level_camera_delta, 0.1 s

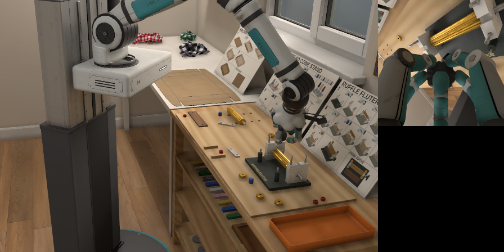R 329 616 1367, 3 84 54, -95 20 -25, 32, tips 0 -24 146, 23 -8 147, 18 22 149, 11 -15 109, -27 -10 149. Base. Camera 792, 1 40 92, 100 -3 0

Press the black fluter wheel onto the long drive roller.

R522502461511524508485t500500500i500500500m493494497r500500500l508504497 B500500500
